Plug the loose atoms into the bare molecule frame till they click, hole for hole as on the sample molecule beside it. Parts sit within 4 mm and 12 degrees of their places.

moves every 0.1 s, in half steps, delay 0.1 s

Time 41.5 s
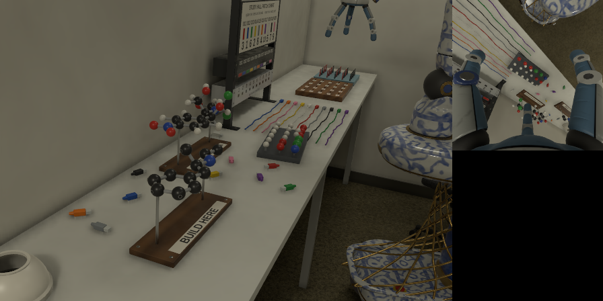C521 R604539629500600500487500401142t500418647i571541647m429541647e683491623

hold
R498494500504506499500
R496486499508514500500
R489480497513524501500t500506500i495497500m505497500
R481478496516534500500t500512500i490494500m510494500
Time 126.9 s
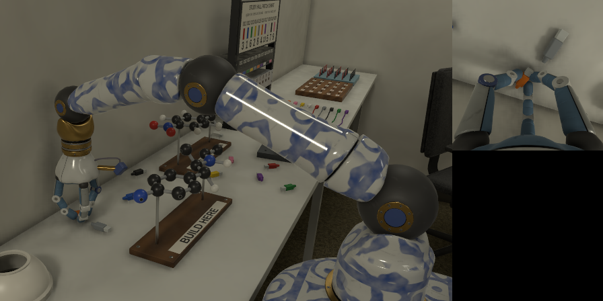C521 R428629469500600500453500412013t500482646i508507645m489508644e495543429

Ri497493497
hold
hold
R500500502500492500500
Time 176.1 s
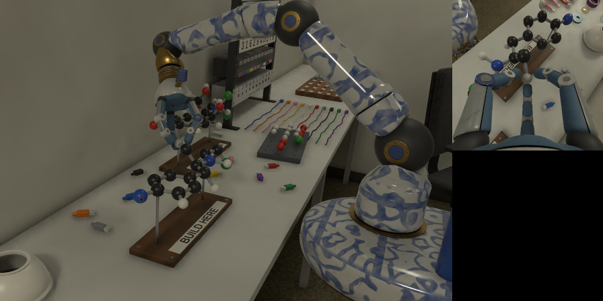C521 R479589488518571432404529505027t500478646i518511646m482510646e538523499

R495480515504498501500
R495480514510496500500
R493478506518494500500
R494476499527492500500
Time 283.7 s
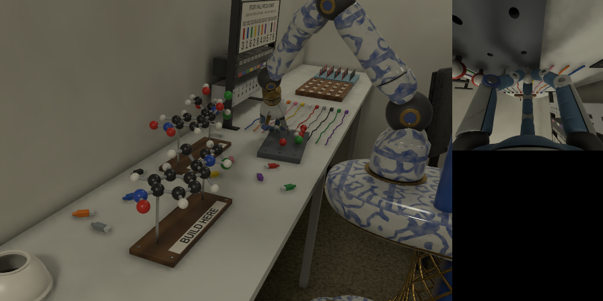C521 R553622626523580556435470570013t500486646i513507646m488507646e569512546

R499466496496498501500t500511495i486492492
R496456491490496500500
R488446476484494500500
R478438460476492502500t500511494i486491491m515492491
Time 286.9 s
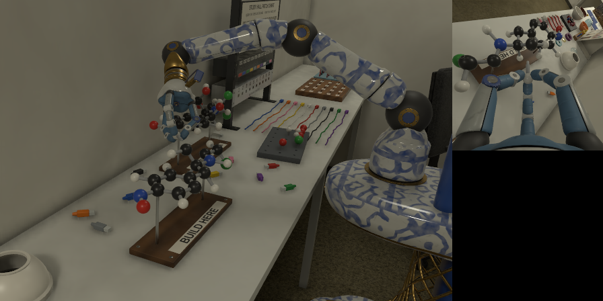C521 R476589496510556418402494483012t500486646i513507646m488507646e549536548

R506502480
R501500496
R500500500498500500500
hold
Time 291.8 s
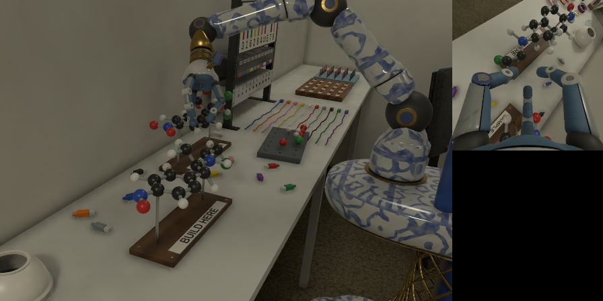C521 R490582514502574433400508506037t500474646i523513646m477513647e566515549

R572500586534532477500
R572506586532532478500
R573510583530532478500
R575512581530534478500
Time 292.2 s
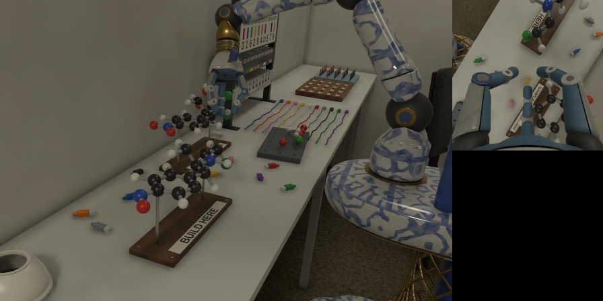C521 R506582534501588452407519533037t500474646i523513646m477513647e580504546

R575516581530536480500
R573522579532536480500
R574524579532536480500
R574526577530534480500
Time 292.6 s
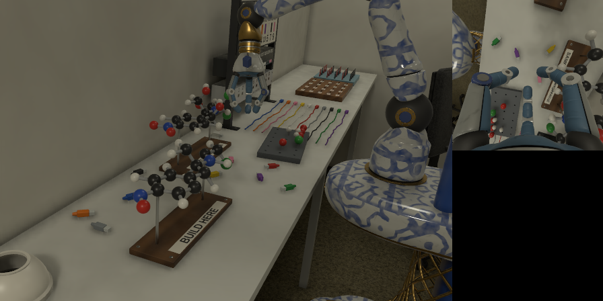C521 R523586552504596472423521561037t500474646i523513646m477513647e590498542

R574530577530534480500
R574536575533536482500
R574540575535536481500
R573542573535534483500
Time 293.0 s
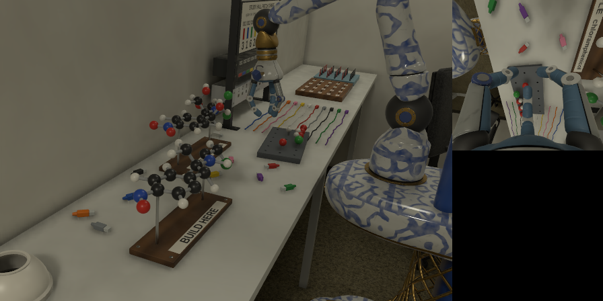C521 R539593570512599492446514583037t500474646i523513646m477513647e595496540

R571546571535532483500
R565550565534528486500
R559552558532526488500
R549548548528522489500
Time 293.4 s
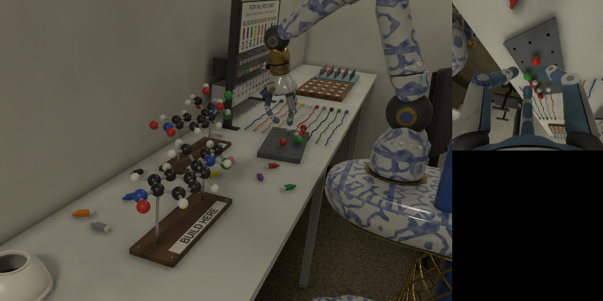C521 R555603585524596511469497595037t500474646i523513646m477513647e594496541

R540544538524516490500
R529540526519510493500
R518534516516508496500
R510520508
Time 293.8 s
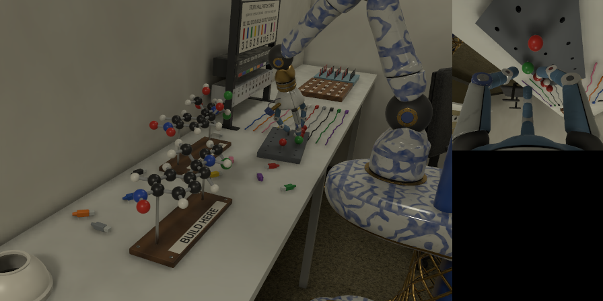C521 R564613594533591524481481596037t500474646i523513646m477513647e588499542

hold
hold
R500500500
hold
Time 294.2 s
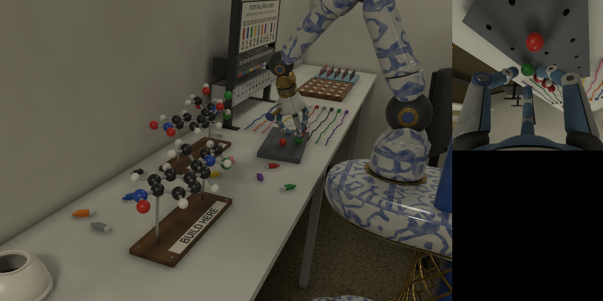C521 R566615595534590527483478596037t500474646i523513646m477513647e586500543

R503506503
R505514505
R508520506
R508522506
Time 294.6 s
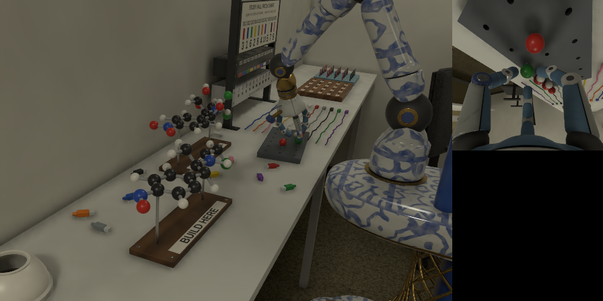C521 R566617596534590527483478596037t500474646i523513646m477513647e585500543

R508520506
R507516504
R505512503
hold
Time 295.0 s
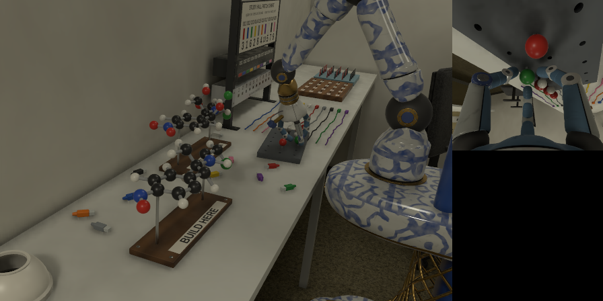C521 R568621597534590527483478596037t500474646i523513646m477513647e583502545

R500502500
Rt500501500i499499500m502499500
Rt500505500i496498500m505497500
hold
Rt500505500i496498500m505497500
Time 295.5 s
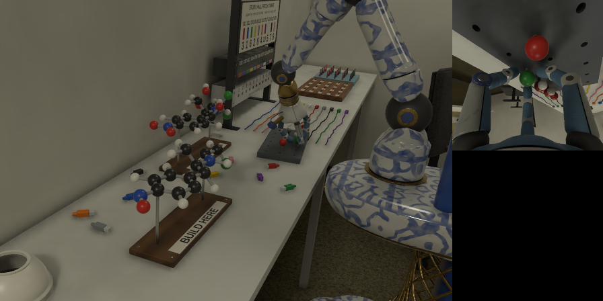C521 R568622597534590527483478596034t500475646i522512647m479512647e582502545

Rt500505500i496497500m505497500
Rt500505500i496497500m505497500
Rt500501500i499499500m502498499
Rt500505497i492496496m509495495
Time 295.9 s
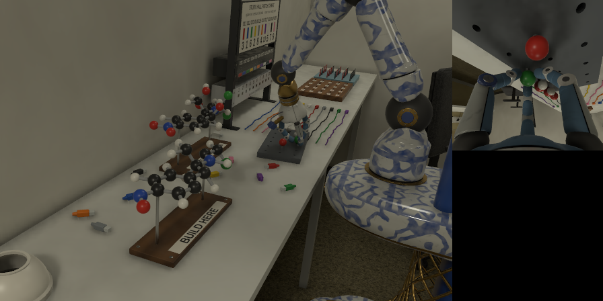C521 R568622597534590527483478596025t500480647i518510647m483510648e582502545

Rt500510494i486492492m515491491
Rt500514493i483491490m517490490
Rt500513494i484491491m516491491
Ri485491492
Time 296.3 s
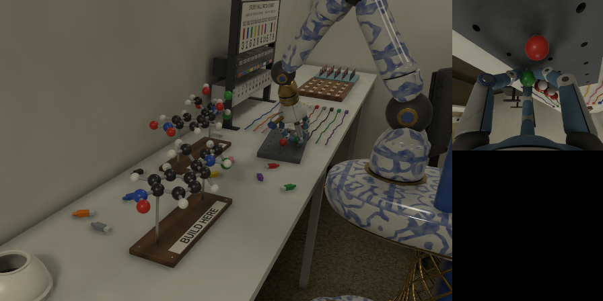C521 R568622597534590527483478596022t500481646i517510646m484509646e582502545

hold
Rt500509496i489494494m512494494
Rt500508497i490494495m511494495
hold
R500492500
R500480500
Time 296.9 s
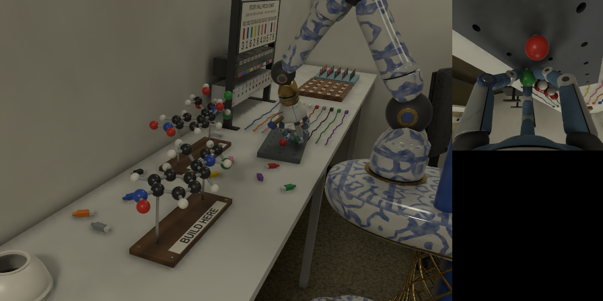C521 R568622597534590527483478596022t500481646i517510646m484509646e582502545

R500470498
R497460495500502502500
R489450482499506504500
R481442465498508509500
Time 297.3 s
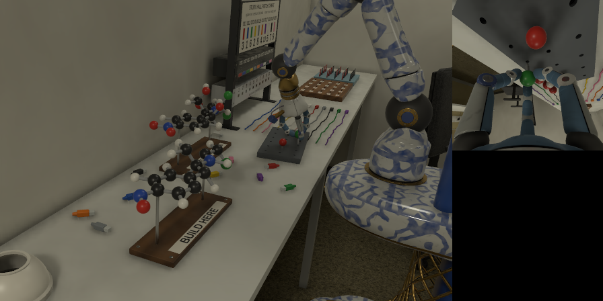C521 R568616597534590527483478596022t500481646i517510646m484509646e587499543

R473436447497510511500t500510496i488493494m512493494
R468436434497512511500t500512495i486492493m514492493
R463440424497512511500t500513494i485491492m515491492
R460444419497512513500
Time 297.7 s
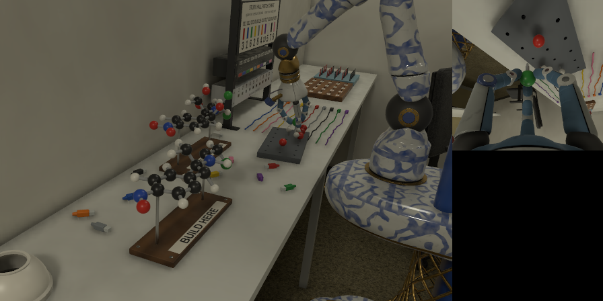C521 R562602586528593523492478597022t500481646i517510646m484509646e598494536

R459448415497514513500
R459452413497514513500
R457458414495514514500
R458462411495514514500
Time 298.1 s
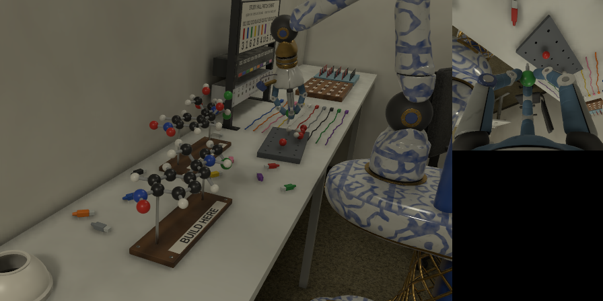C521 R553591568520596520503479598022t500481646i517510646m484509646e606492530

R456466410497512513500
R453470408497512515500
R451474407497514515500
R451478407497514515500
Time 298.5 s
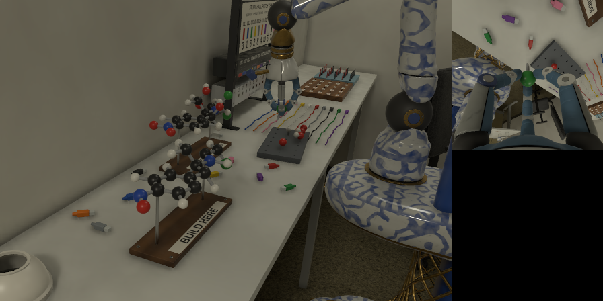C521 R543583548511598517515482597022t500481646i517510646m484509646e610491527

R451484407495514515500
R449488409495512515500
R445494410497512515500
R444502411498514517500
